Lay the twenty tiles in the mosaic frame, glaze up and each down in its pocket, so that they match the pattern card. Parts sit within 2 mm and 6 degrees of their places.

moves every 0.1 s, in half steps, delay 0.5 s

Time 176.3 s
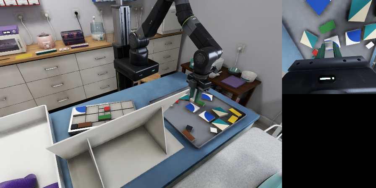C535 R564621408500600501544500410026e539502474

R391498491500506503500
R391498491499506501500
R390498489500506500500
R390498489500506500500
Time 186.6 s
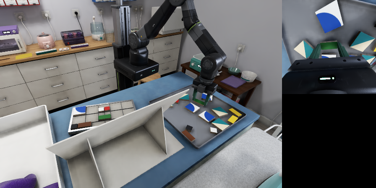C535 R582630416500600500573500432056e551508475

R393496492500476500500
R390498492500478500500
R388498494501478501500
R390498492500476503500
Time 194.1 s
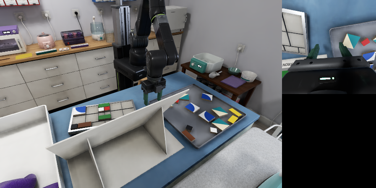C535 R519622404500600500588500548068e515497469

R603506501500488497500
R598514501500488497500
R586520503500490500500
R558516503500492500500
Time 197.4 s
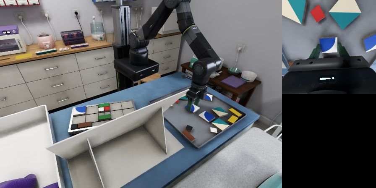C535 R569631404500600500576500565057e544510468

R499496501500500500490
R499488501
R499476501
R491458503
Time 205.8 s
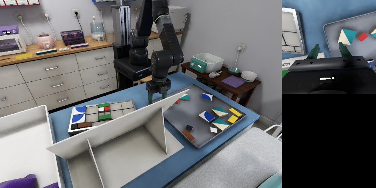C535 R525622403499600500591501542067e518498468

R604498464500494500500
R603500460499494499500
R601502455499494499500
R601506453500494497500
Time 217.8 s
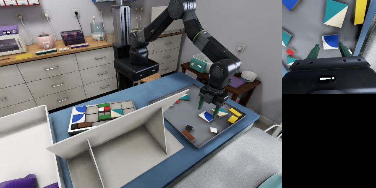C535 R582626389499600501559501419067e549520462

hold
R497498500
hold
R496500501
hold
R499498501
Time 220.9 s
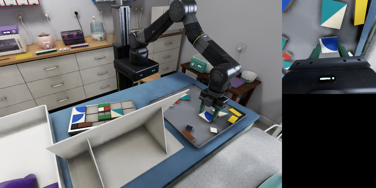C535 R583629388500600500558500418057e550522461

R393496530500508500500
R389498529501508501500
R389498529501508501500
R391498525500508500500
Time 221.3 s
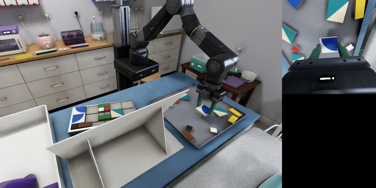C535 R576621390500600500556500417056e546516464

R389496523500510500500
R386498520501510501500
R386498518501508501500
R388498513499508501500
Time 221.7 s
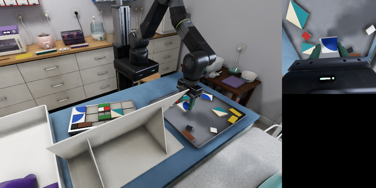C535 R553621396500600500551500414056e535505467

R388498513499508501500
R388498510500508500500
R388498508501508501500
R388498505501508501500
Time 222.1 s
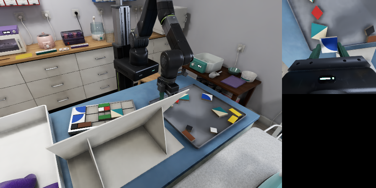C535 R529621401500600501545500411056e523499468

R387498503499508501500
R387498501499508501500
R387498498500508500500
R388498494500510500500
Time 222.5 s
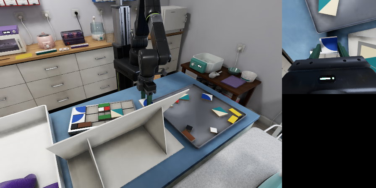C535 R505621403501600500540500408056e510496468

R387498492500510503500
R387498489500508503500
R391504488500508500500
R397510485500508500500
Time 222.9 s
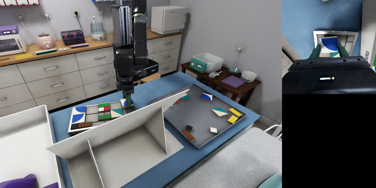C535 R480621403500600500534500406056e498496467

R410514487499506501500
R441512490499504501500
R469506497499504501500
R489500500
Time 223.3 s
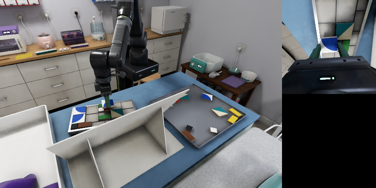C535 R456621400500600501528501404056e485500464

hold
R501498501
hold
hold
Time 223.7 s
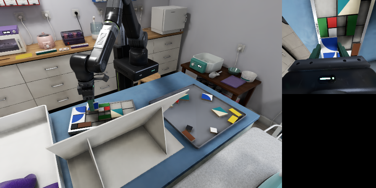C535 R439624397500600500524500403056e475505460

hold
R503498503
hold
R503496503
hold
R501498501
hold
R501502501500500500506
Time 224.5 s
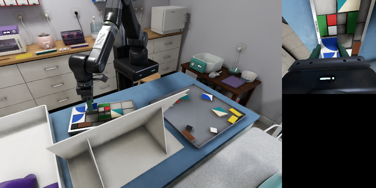C535 R439624397500600500523500403056e474506459

R500506503
R500512503
R499514501
R500510500
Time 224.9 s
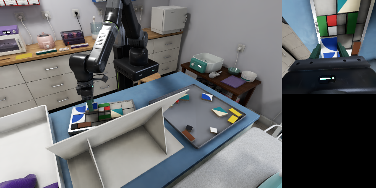C535 R439624397500600500523500403056e474506459

R501506501
R501504501
hold
hold
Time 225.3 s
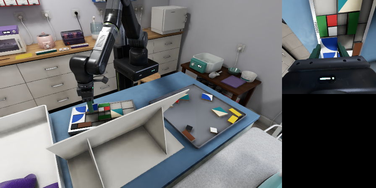C535 R439626397500600500523500403057e474507459

hold
R501498501500500500510
R501498501500500500504
hold
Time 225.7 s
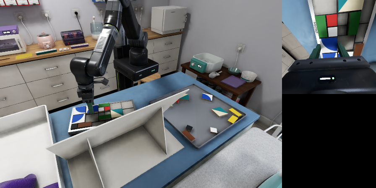C535 R439628397500600500523500403057e474508458

hold
hold
R500500503
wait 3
R501490501500500500506
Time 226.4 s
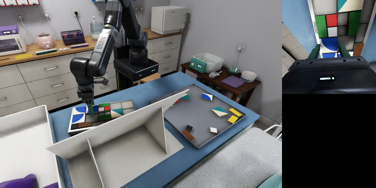C535 R439628397500600500523500403061e474508457

R503482503500498500500
R514472506500494500500
R532470511500490500500
R560476517500484500500
R584490524500478500500
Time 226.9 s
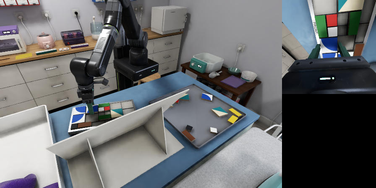C535 R439628397500600501523501403061e474508457

R598496527500474500500
R603498529500474500500
R604498528500474500500
R604498528499472499500
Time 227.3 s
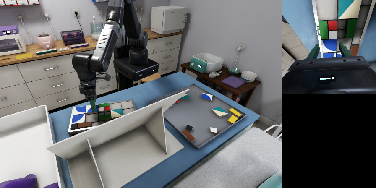C535 R444623398500600500528501404067e476505460

R603498529499472499500
R603498529500474500500
R604498528501474499500
R604498528501474499500
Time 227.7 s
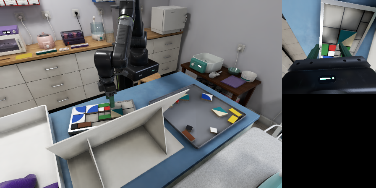C535 R465622404499600500546501411067e487499464

R603500529500474500500
R603498529499474499500
R603498529500472497500
R603498529501472499500
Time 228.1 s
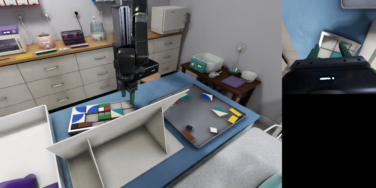C535 R487622409499600500563500422067e499494469

R603500529500474500500
R603498529500474500500
R603498529500474500500
R603498526500474497500
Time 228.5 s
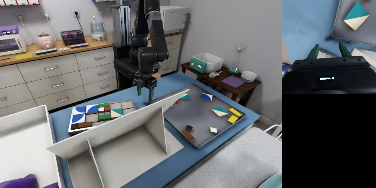C535 R509622415500600500577500436067e510492473

R603502526500474497500
R601506527500474500500
R596514527500474500500
R582518524501476499500
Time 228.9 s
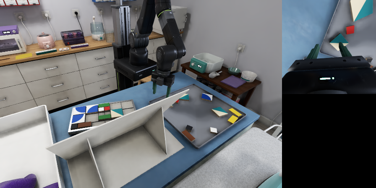C535 R531622421499600500588501453067e521492478

R555516517500482497500
R530510508499490499500
R510504504
hold
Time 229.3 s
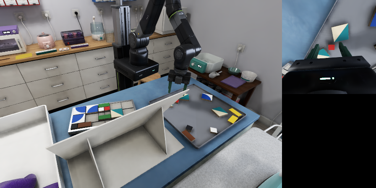C535 R553623426499600500596501471067e533493482

hold
hold
hold
hold
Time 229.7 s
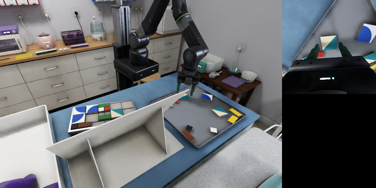C535 R564626429499600500598501482067e540496483

R497498500
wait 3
R499506501
R499514501
R499518501
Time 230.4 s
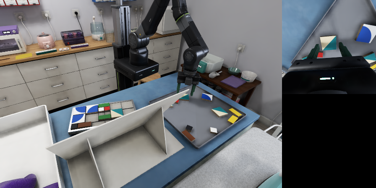C535 R564626429500600500598500482067e540496483

R499516504
R499512504
R499508501
hold
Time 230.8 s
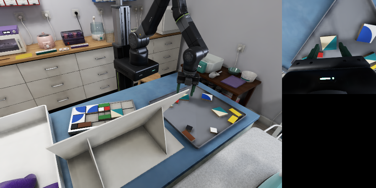C535 R564627429500600500598500482067e540496482

hold
R499500501500500500486
hold
hold
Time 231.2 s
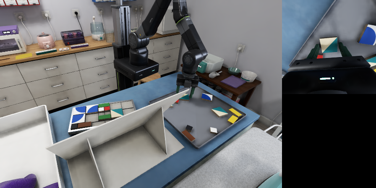C535 R564631429500600500598500482067e542498481

hold
hold
hold
R500488503500500500490
R499474501
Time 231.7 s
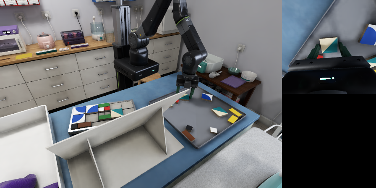C535 R564631429499600500598500482057e542499480

R492458500500504500500
R480448497500508500500
R458460491500518500500
R434478483500528500500
R416494479500534500500
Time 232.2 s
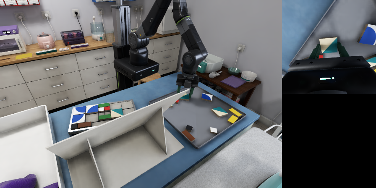C535 R564630429499600500598501482056e542498481

R409496477500538500500
R404498478500538500500
R404498475500538500500
R404498475500538500500
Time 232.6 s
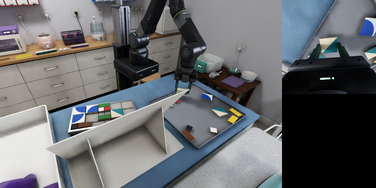C535 R557622427499600500596501472056e536493484

R406498477499536501500
R404498478499536501500
R404498478499538501500
R406498477500538500500
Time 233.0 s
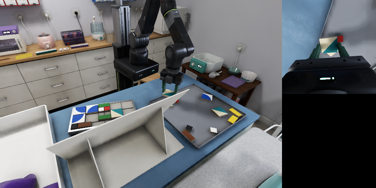C535 R538621422500600500585500447056e527491481

R407500478501536501500
R406502477500536503500
R407504478499538501500
R414508480500536500500
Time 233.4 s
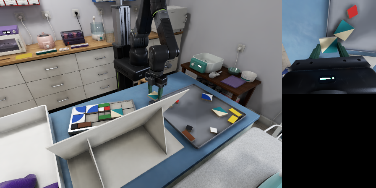C535 R517621417500600500567500426056e517491476

R424514484500532500500
R448512489499522501500
R473506495499514501500
R492500500
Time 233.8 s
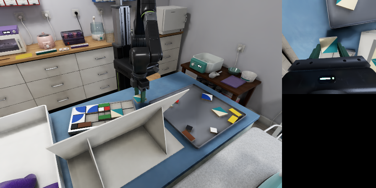C535 R497622411500600501544501410056e506493472

hold
hold
hold
hold
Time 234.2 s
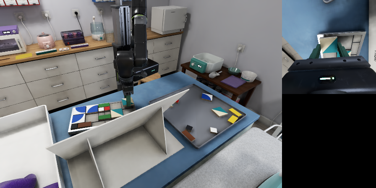C535 R483624408500600500525500403056e498496467

hold
R501498504
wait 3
R501504501500500500506
R501510501
R500512503
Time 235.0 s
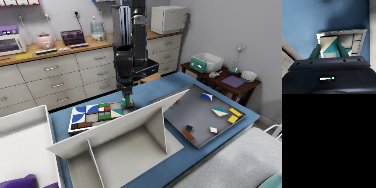C535 R482625408500600500523500403056e498496467

R500510503
R500508503
R500504503
R500502503
hold
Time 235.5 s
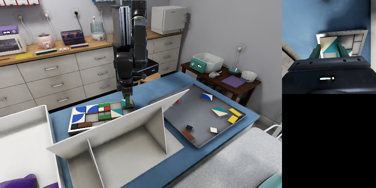C535 R483626407500600501523501403056e498497466

hold
hold
R500498503500500500510
R500498503500500500505
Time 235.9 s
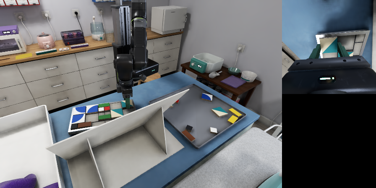C535 R482628408500600500523500403057e498498465

hold
hold
hold
hold
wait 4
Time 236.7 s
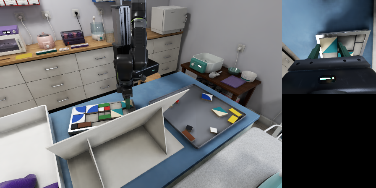C535 R482628408500600501523501403067e498498464

hold
hold
R501490501
R503482503
